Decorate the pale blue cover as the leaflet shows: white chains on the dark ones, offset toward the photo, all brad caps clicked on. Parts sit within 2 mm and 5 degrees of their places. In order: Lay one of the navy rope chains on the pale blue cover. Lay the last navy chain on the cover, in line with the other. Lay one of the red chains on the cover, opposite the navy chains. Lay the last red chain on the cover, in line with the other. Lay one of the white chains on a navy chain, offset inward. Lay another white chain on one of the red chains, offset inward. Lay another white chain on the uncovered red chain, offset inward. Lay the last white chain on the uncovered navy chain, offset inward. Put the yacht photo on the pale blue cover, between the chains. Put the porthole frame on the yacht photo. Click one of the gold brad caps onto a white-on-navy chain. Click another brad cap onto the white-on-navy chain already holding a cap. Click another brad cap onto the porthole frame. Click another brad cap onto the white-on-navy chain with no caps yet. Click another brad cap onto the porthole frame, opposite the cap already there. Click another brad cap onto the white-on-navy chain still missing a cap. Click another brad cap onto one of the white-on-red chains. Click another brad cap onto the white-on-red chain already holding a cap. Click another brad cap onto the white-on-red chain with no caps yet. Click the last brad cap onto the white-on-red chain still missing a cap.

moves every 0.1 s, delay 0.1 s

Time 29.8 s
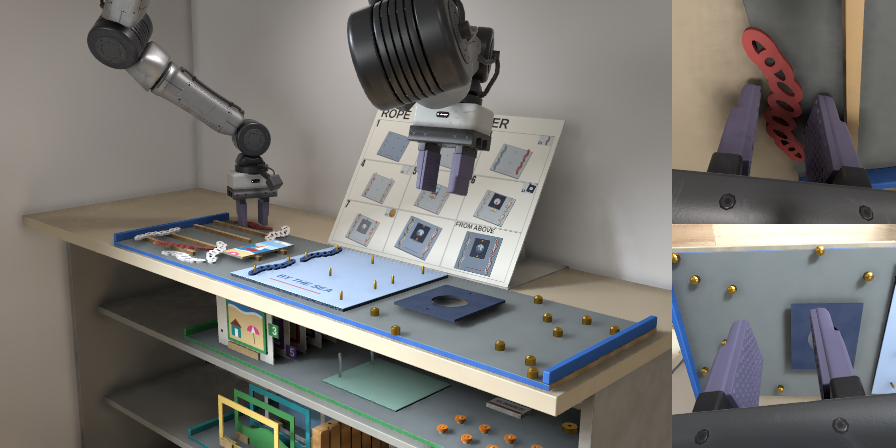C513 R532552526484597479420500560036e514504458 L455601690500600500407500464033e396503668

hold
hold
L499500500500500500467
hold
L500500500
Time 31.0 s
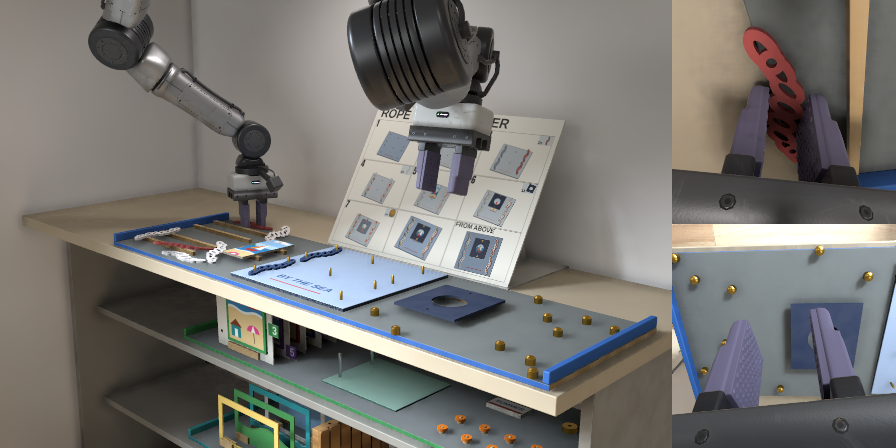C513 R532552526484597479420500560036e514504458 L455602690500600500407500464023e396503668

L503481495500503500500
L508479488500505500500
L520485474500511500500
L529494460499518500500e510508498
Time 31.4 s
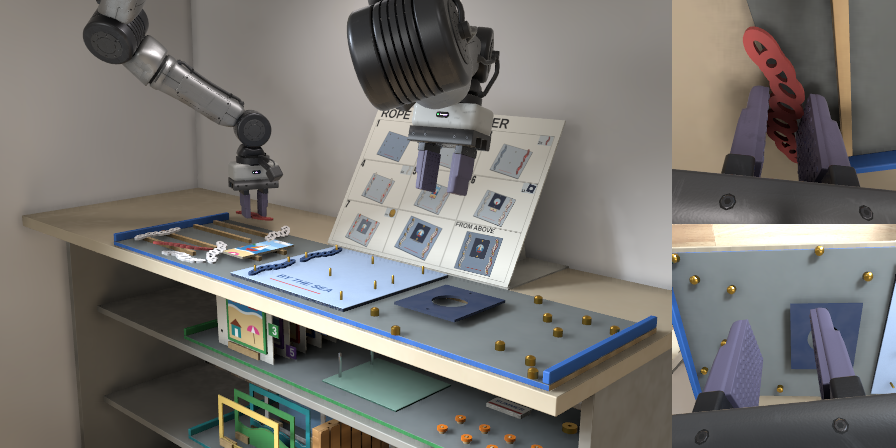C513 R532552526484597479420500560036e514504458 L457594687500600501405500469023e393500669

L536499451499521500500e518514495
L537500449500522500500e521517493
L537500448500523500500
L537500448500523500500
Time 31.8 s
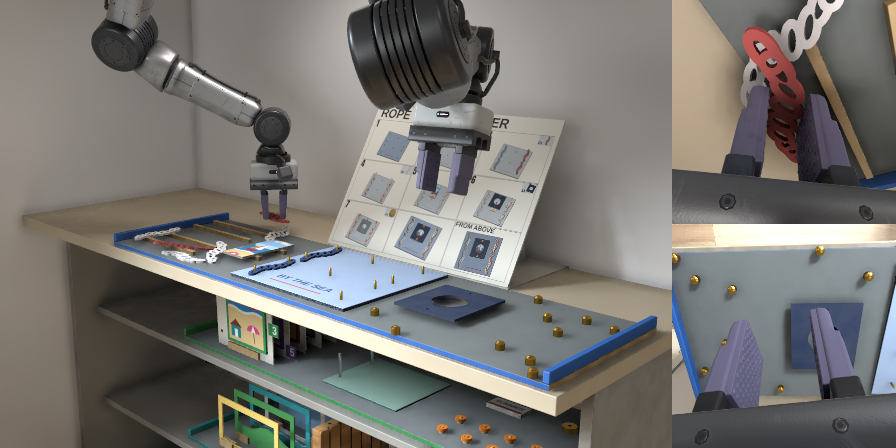C513 R532552526484597479420500560036e514504458 L469593670500600500400500494023e399505667

L537500448500523500500
L537500449500523500500
L538500448500523500500e536519487
L538500448500522500500e539517487
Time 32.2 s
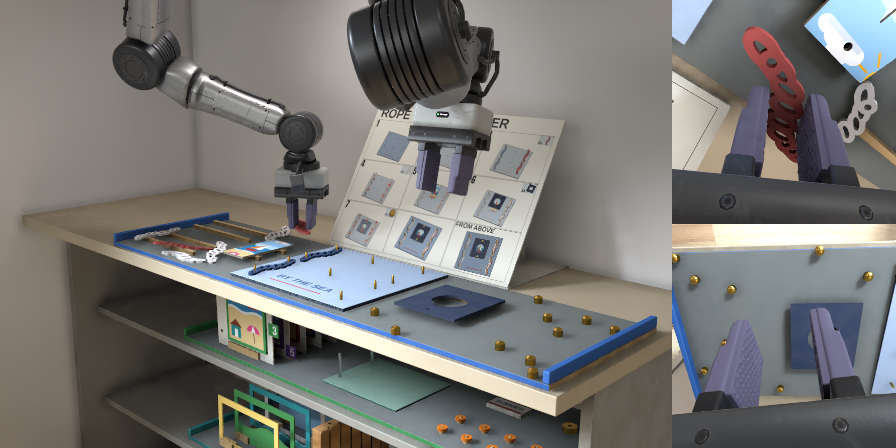C513 R532552526484597479420500560036e514504458 L484593648500600500404500527023e411513661

L537500449499522500500
L537500449499523500500
L537500449500523500500
L538499448500523499500
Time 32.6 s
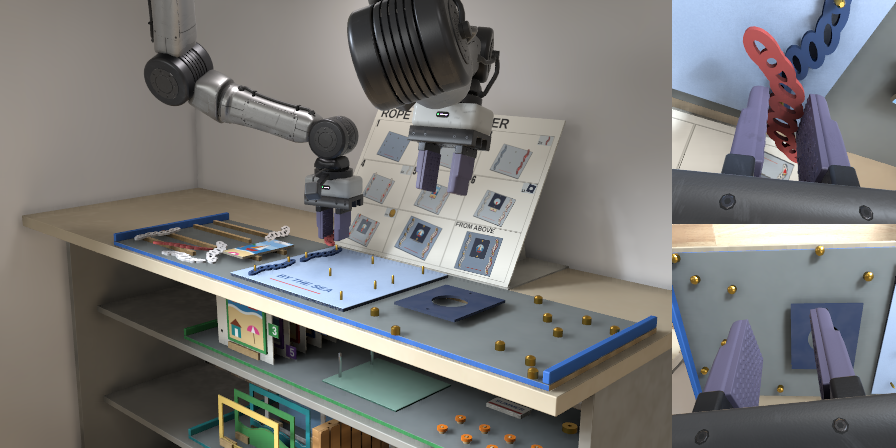C513 R532552526484597479420500560036e514504458 L499593627500600500417500556023e427520655

L537499448500522499500e547508477
L536500448500522500500e549505476
L536500450500522500500
L534501453499521500500
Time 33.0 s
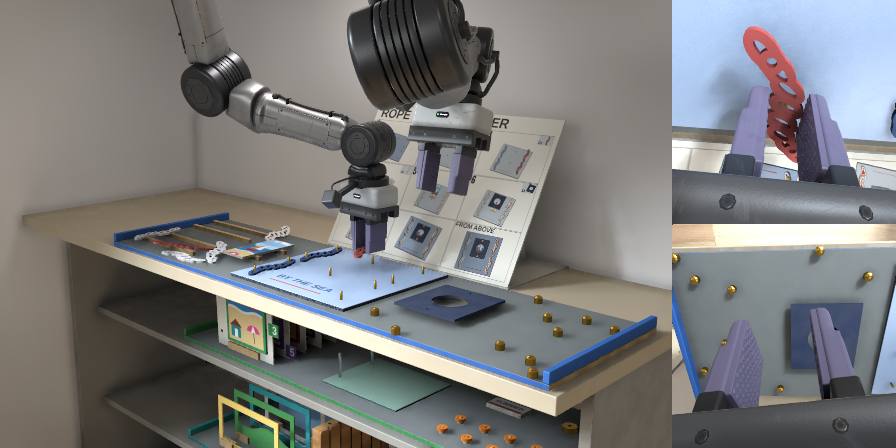C513 R532552526484597479420500560036e514504458 L514593605501600500439500580023e446524645

L525503466499516500500
L514505480500509500500
L505504492500504500500
hold
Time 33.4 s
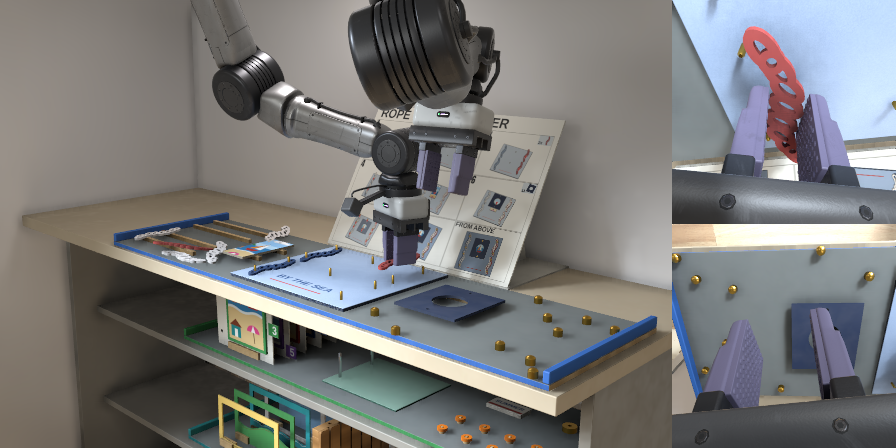C513 R532552526484597479420500560036e514504458 L524594590500600500459500591023e460524635

hold
hold
L501501500
L502501499
L503501497
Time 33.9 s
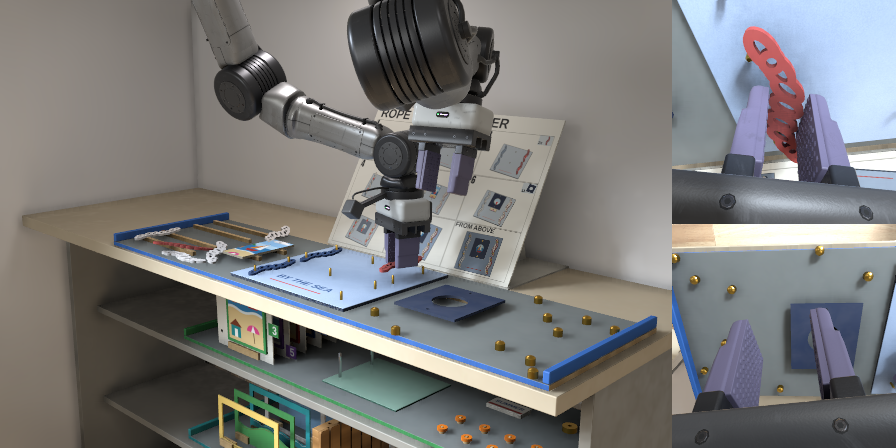C513 R532552526484597479420500560036e514504458 L525595590500600500460500592023e460524634

L504501496
L504501496
L504501497
L503502497
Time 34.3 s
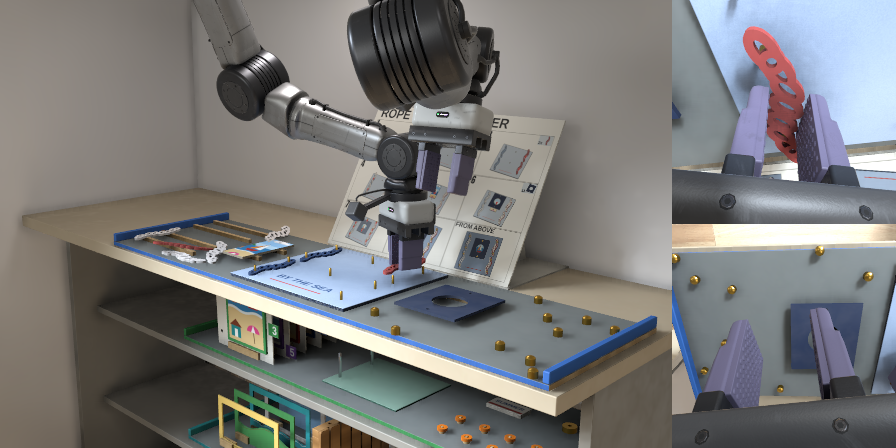C513 R532552526484597479420500560036e514504458 L526595588500600500460500592023e462524632

L503503498
L501505499
L500505500
L500506500
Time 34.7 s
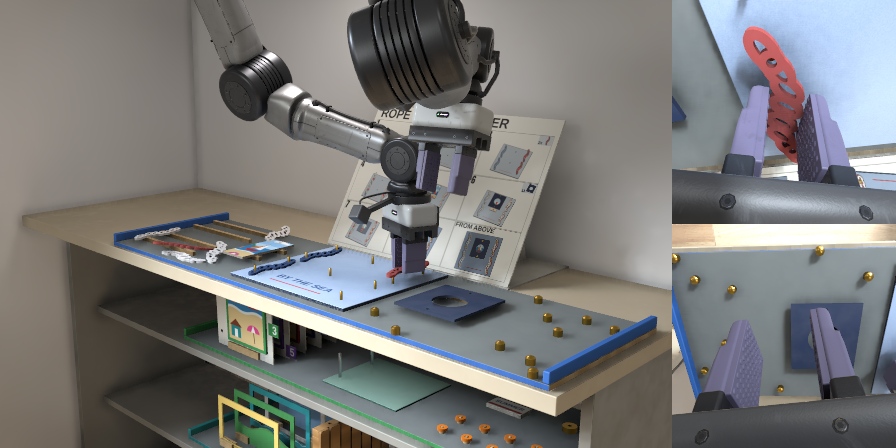C513 R532552526484597479420500560036e514504458 L527597587500600500460500592023e463524631

L500506500
L500506500
L500504500
L500503500
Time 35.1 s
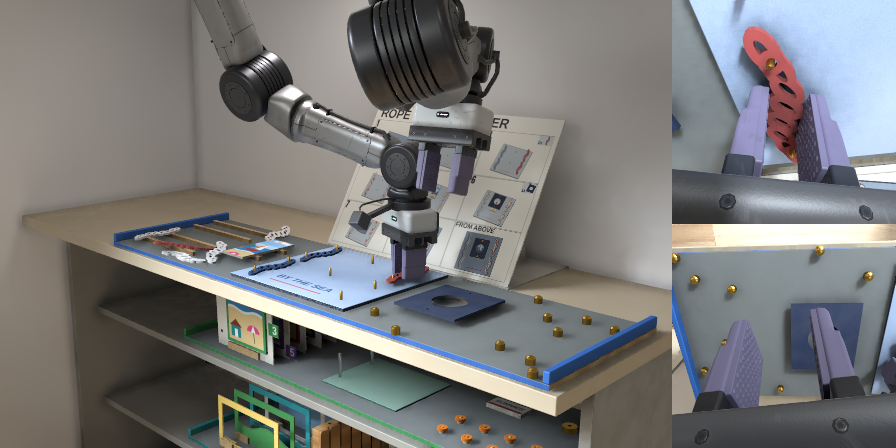C513 R532552526484597479420500560036e514504458 L527599588500600500460500592023e463524630

hold
hold
hold
L500500499500500500510
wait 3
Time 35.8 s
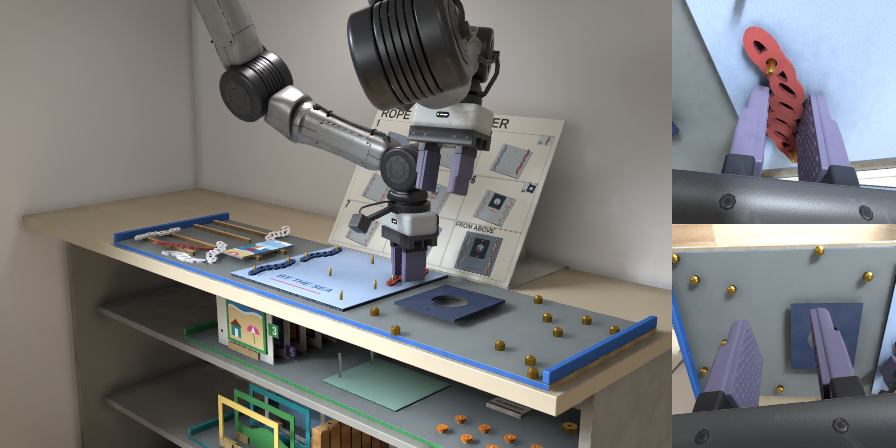C513 R532552526484597479420500560036e514504458 L527600587500600500460500592023e463524629

hold
hold
hold
hold
L500493501
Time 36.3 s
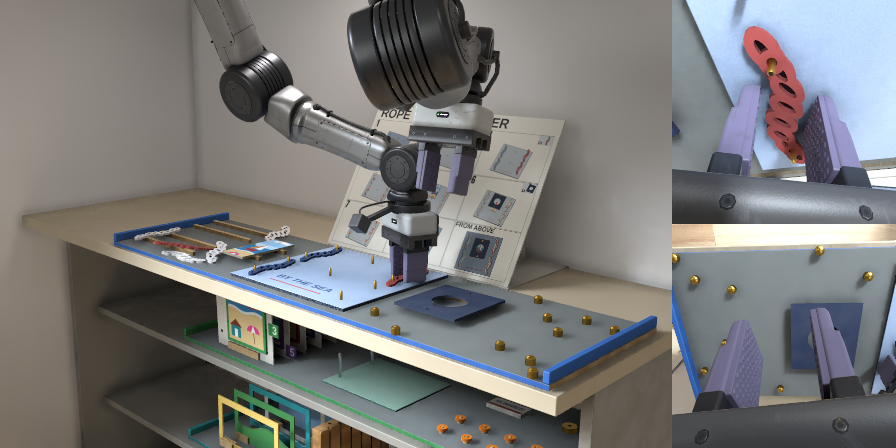C513 R532552526484597479420500560036e514504458 L527600587500600500460500592033e463524629

L498487502
L487483507500501500500e488499518
L473484512499502500500e477500527
L456489520499503501500e463500534
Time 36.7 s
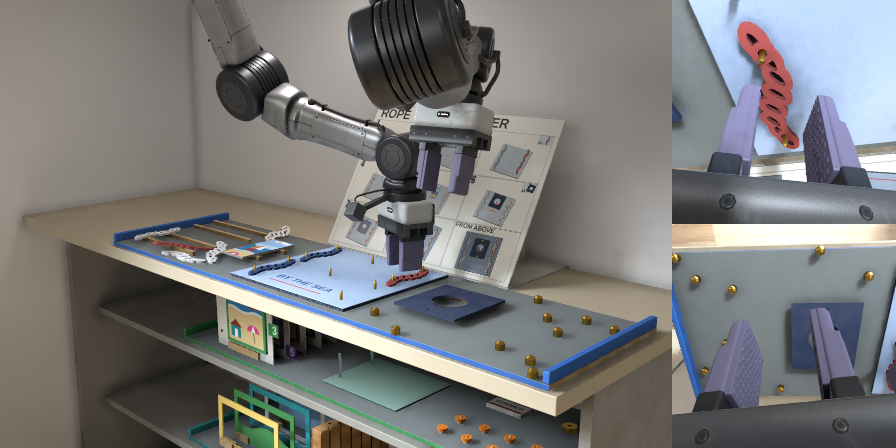C513 R532552526484597479420500560036e514504458 L524595589501600499461501592033e461524633

L444494526498504502500e452498537
L436497529498505502500e446494538
L436498529497505502500e445489537
L436498528498506502500e446485535
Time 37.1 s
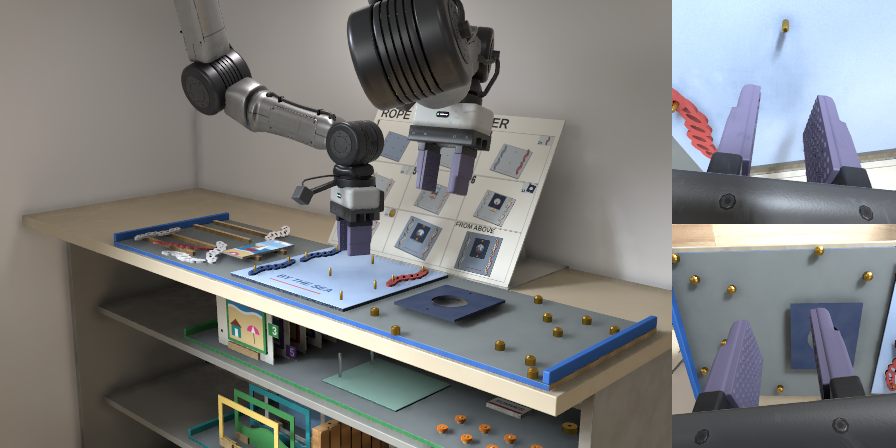C513 R532552526484597479420500560036e514504458 L499592601498600496467503594033e438522651

L436498528498506502500e447481533
L436497528498505502500e448478530
L437497529497505502500e449474528
L437497529497505502500e451470526
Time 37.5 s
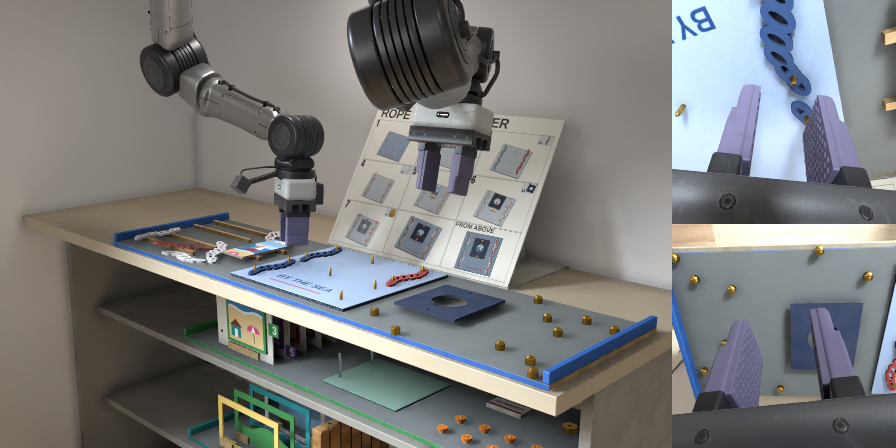C513 R532552526484597479420500560036e514504458 L476590611496600494473505596033e422516661

L437497529498505502500e453467523
L437497528498505502500e456465520
L437497528498505502500
L437497529498505502500
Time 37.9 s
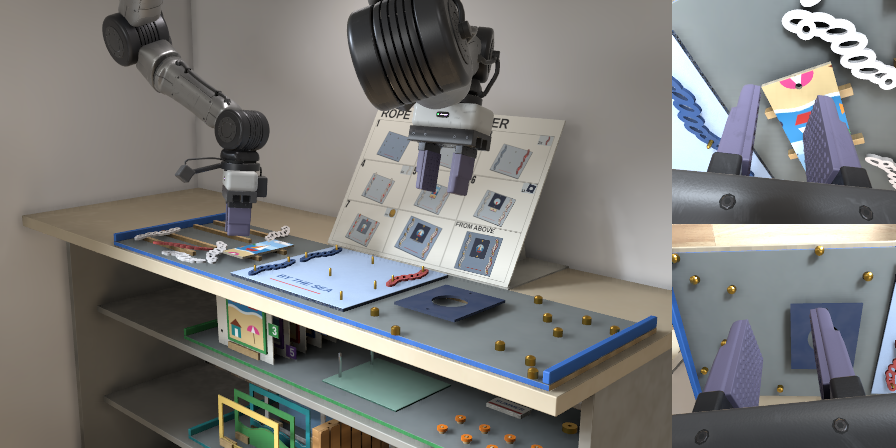C513 R532552526484597479420500560036e514504458 L450589623493599491481508598033e402503671

L438497528498505503500
L438498528498505503500
L442498527498505502500
L456498520
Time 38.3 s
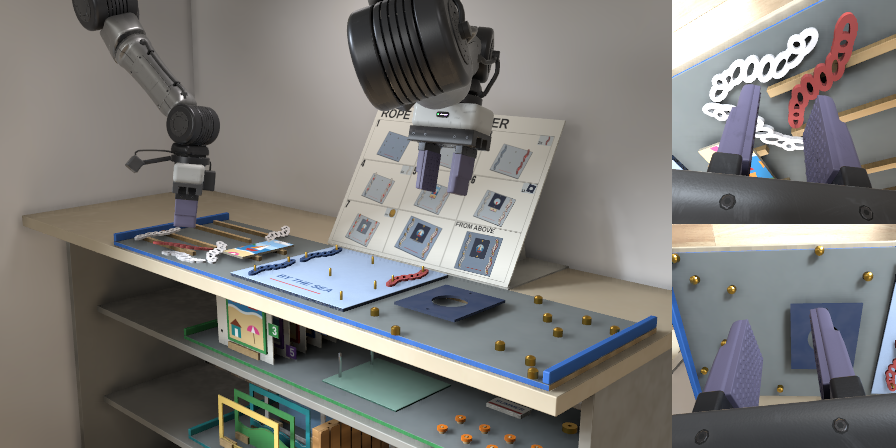C513 R532552526484597479420500560036e514504458 L425588635489599489487510599033e387487676

L473498512499502501500
L489499505
hold
hold
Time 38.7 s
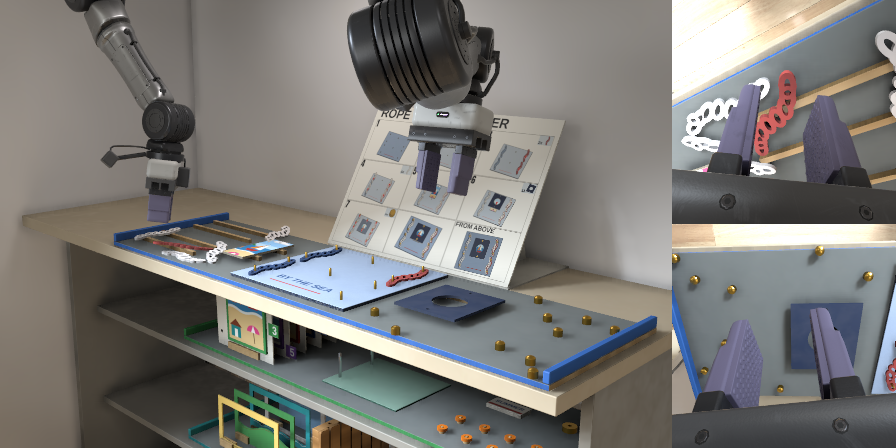C513 R532552526484597479420500560036e514504458 L415587640488598488490511599033e381478678

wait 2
L503503500500504499500
L507506500499509499500
L514512500497517498500e516512504
L518515500495523497500
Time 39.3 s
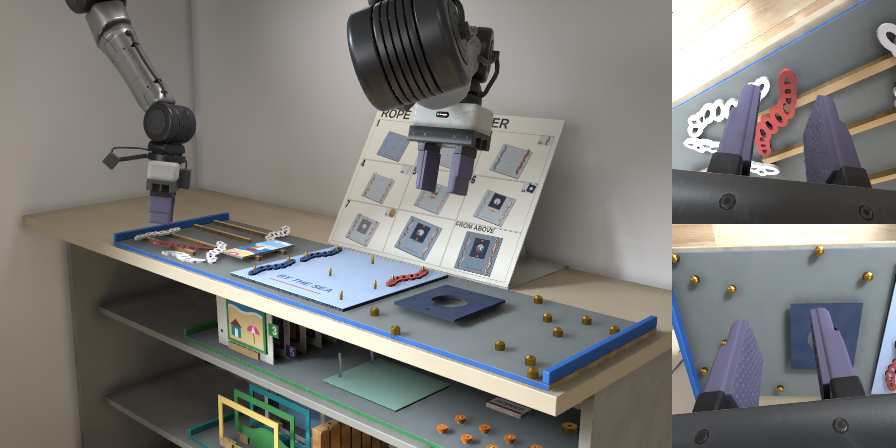C513 R532552526484597479420500560036e514504458 L417589640487598488498512599033e384481678

L517516501495521497500
L511514500497515499500
L505514500499508500500
L502513500
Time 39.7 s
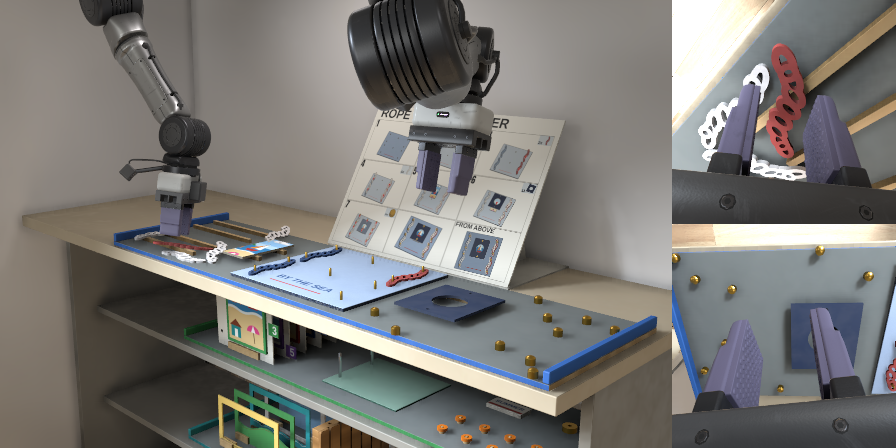C513 R532552526484597479420500560036e514504458 L422595640487598486523517596033e390485679

L499511500
L499507500500500500467
hold
hold
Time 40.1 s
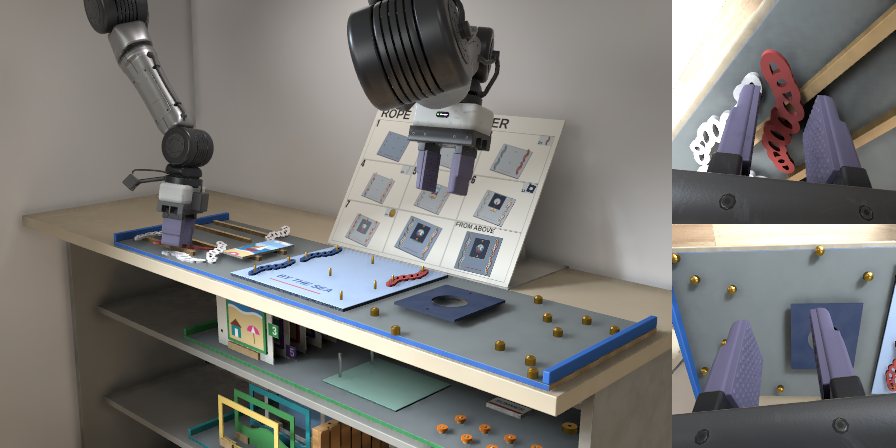C513 R532552526484597479420500560036e514504458 L423599640487598486526517595033e392488678

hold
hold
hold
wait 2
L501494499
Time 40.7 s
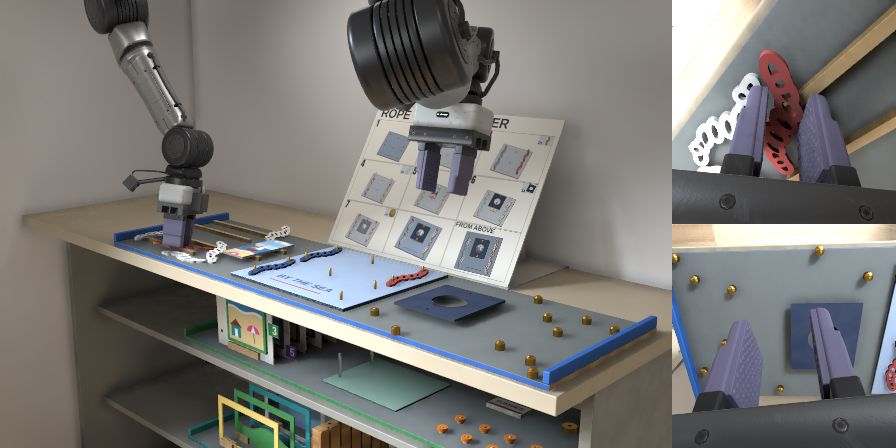C513 R532552526484597479420500560036e514504458 L423599640487598486526517595024e392488678

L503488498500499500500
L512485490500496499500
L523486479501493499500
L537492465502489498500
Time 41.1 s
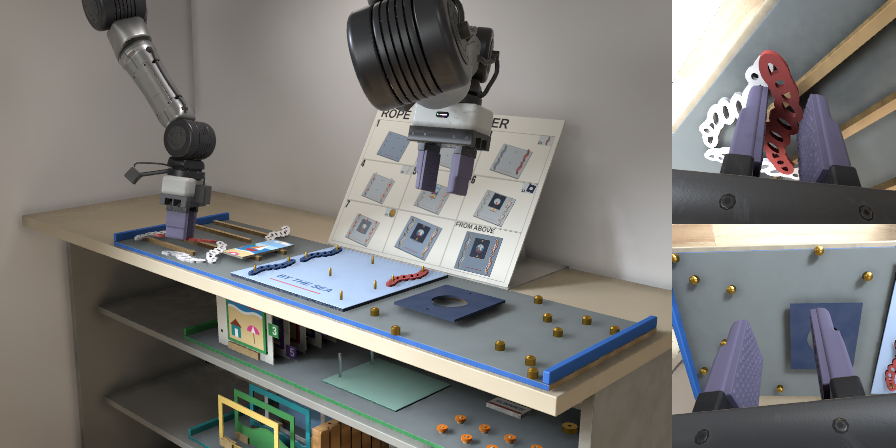C513 R532552526484597479420500560036e514504458 L426595638488598486522517596024e391487679

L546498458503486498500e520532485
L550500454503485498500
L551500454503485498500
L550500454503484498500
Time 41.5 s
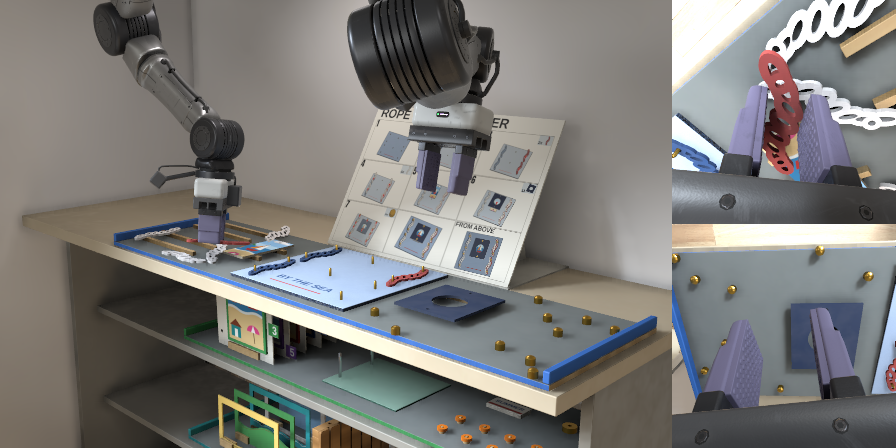C513 R532552526484597479420500560036e514504458 L444593620493599488504513599024e397498673

L550500455503484498500
L550500455503485499500e533537466
L550500455503485499500e537535463
L550500454503485499500e537532458
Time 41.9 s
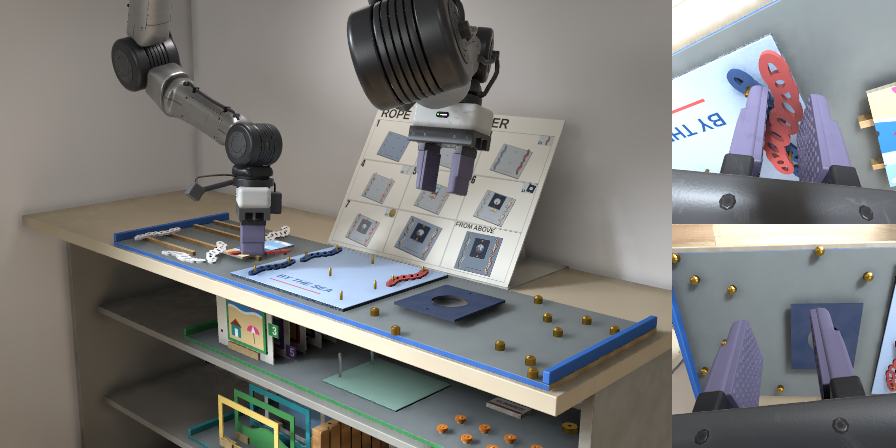C513 R532552526484597479420500560036e514504458 L464593601497600491482508598024e409514659

L549500455503484499500e537528454
L549500455504484499500e538524451
L549499455504485500500e540520449
L549499455503485500500e540516448
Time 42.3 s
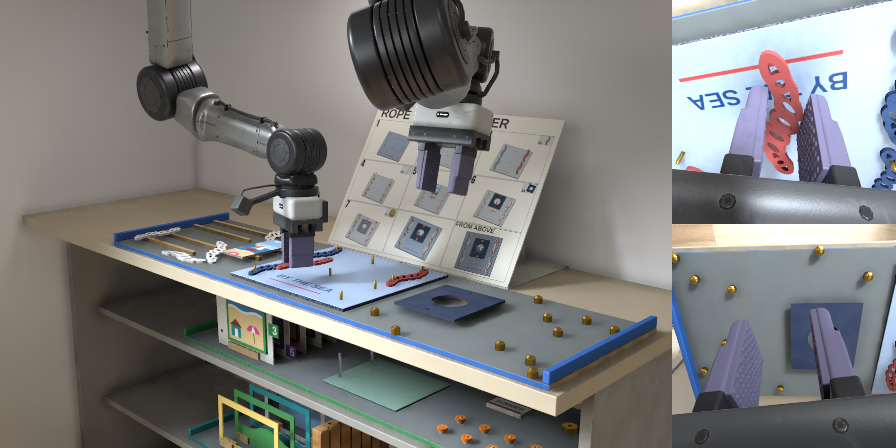C513 R532552526484597479420500560036e514504458 L487593580500600496458503591024e428528635

L546500459503486500500e539511450
L534503470502489500500e530505462
L520505481501494499500
L508505492501497499500
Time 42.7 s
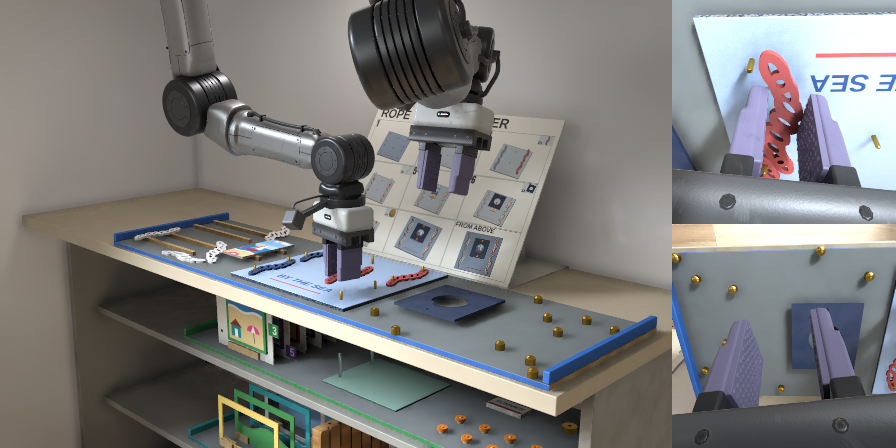C513 R532552526485597479420500560036e514504458 L501594567500600499445501584024e439531621

hold
L500500500500500500500
hold
hold
L501501500
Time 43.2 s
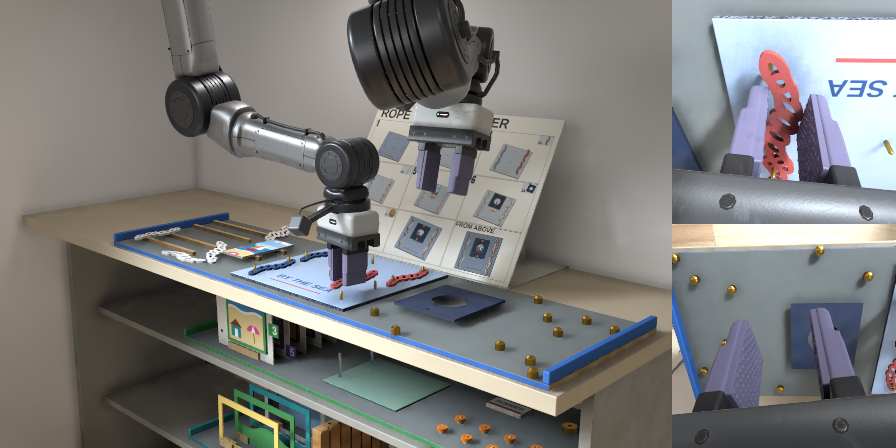C513 R532552526484597479420500560036e514504458 L502595566500600500444500583024e441531618

L502501499
L503502497500500501500
L503502496
L503503497
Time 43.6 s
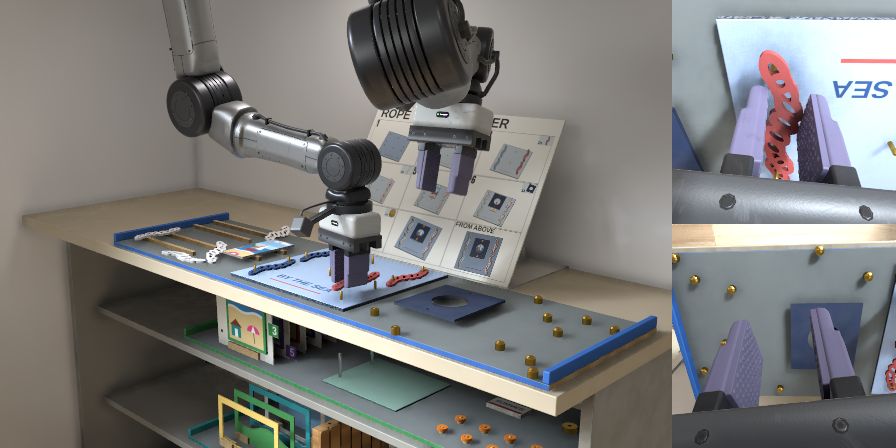C513 R532552526484597479420500560036e514504458 L503596565499600500444500583024e442531617

L502504499
L500505500
L499506500
L499506500
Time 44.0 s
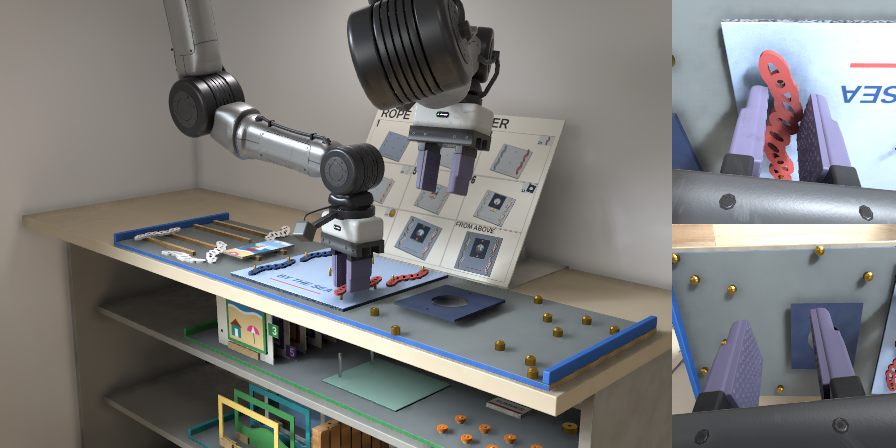C513 R532552526484597479420500560036e514504458 L503597565499600500444500583024e443531616

L500505500
L500505500
L500504500
hold
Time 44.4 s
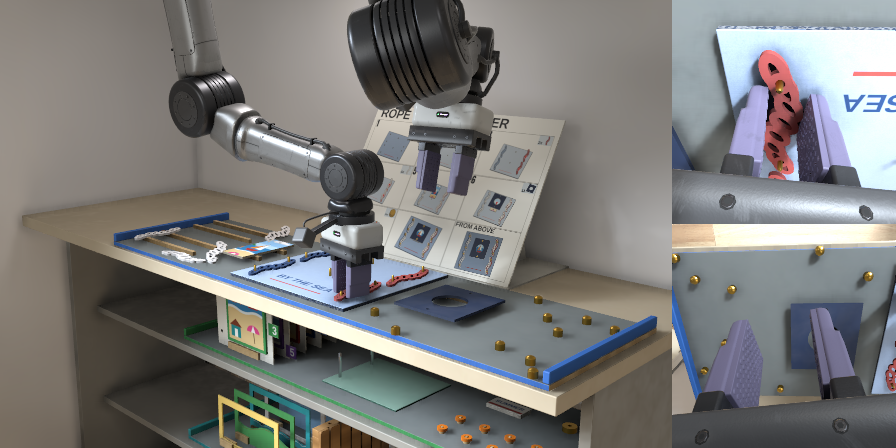C513 R532552526484597479420500560036e514504458 L503600565499600500444500583024e443531616

hold
hold
L500500500501500500510
hold
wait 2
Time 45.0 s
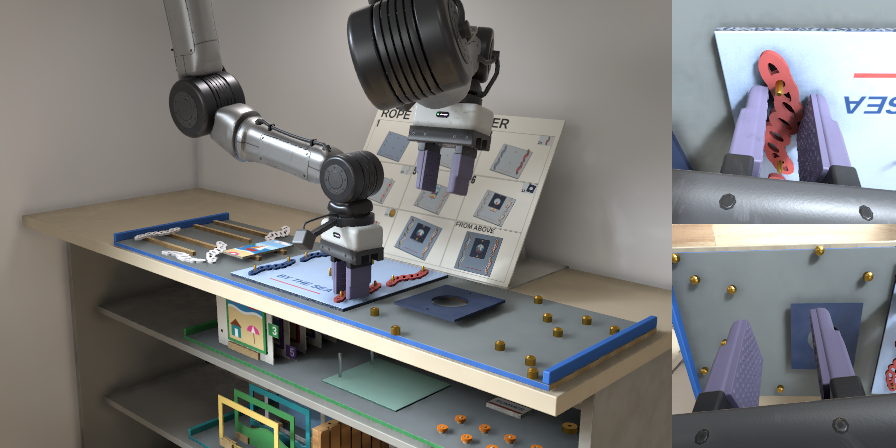C513 R532552526484597479420500560036e514504458 L503600565500600501444499583026e443531615

hold
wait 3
L500495500
L499488501
L492484508
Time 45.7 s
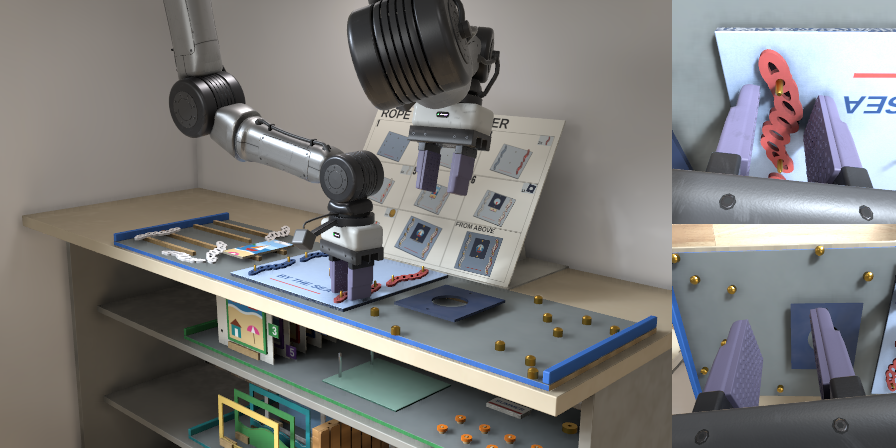C513 R532552526484597479420500560036e514504458 L503599565499600501444499583034e443531615

L483484517500501500500
L469489529500502500500e471498533
L459494537500502500500e463495541
L453498543500502500500e457491544
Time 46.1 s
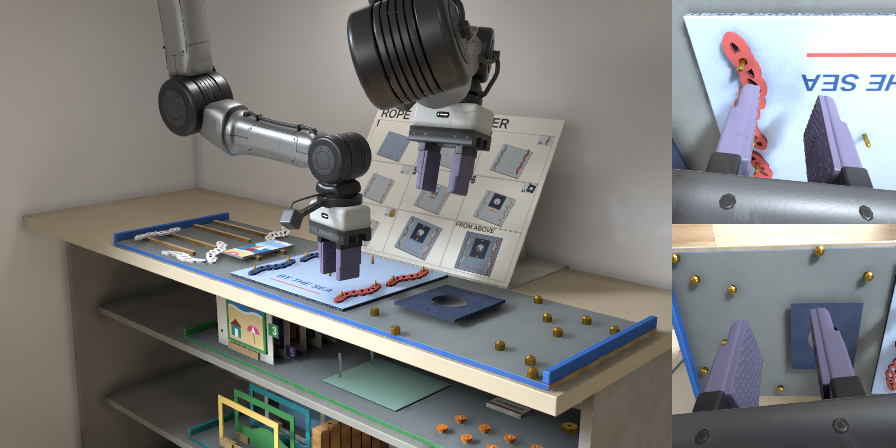C513 R532552526484597479420500560036e514504458 L497593571500600500445500584034e436531623

L452498544500503500500
L453499544500503501500
L453499544500503500500
L453498544500502500500e458474539
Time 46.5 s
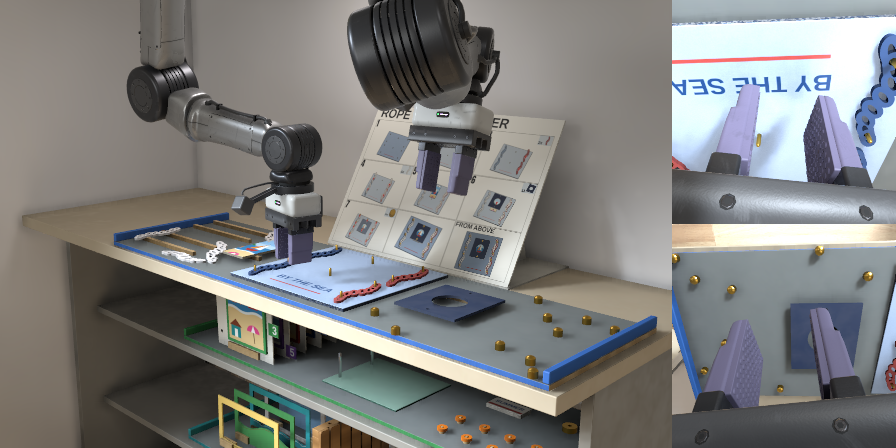C513 R532552526484597479420500560036e514504458 L478592589500600500448500586034e418526641

L452498544500502500500e460470538
L453498544500502500500e462467535
L453498543500503500500
L453498543500503500500
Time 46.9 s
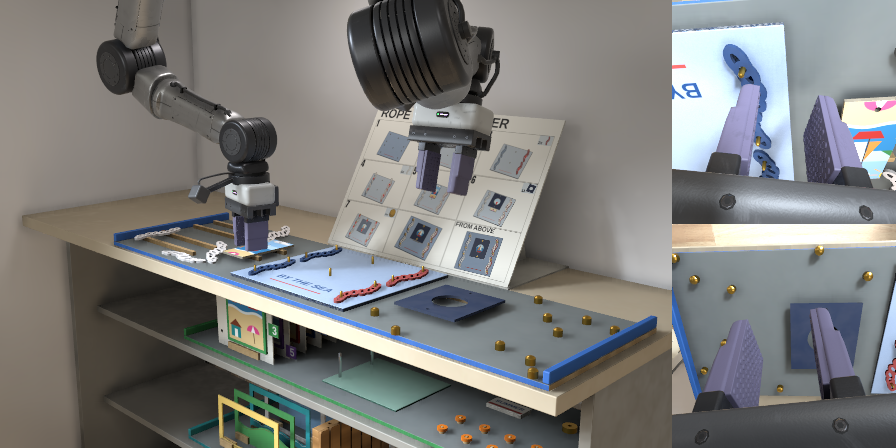C513 R532552526484597479420500560036e514504458 L459591607500600500451500587034e401514656

L454498543500502500500
L454498543500502500500
L453498543500503500500e474457523
L453498544500503500500
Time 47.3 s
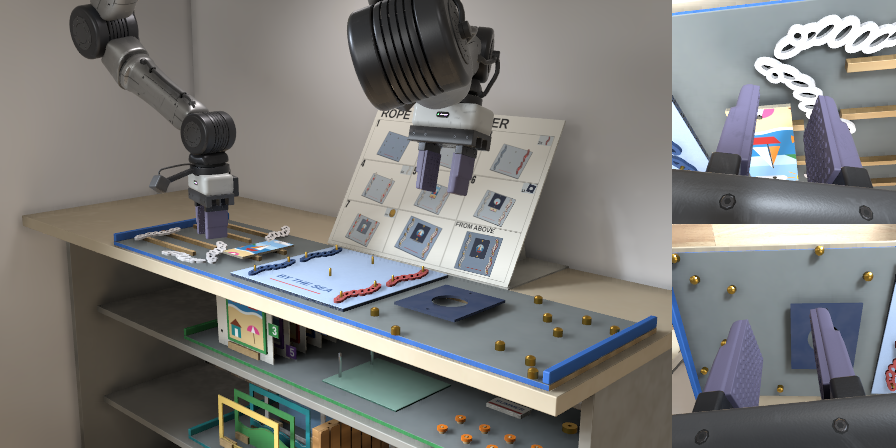C513 R532552526484597479420500560036e514504458 L438590627500600500455500589034e384493669

L454498544500502500500
L453498543500502500500
L453498543500503500500
L454498543
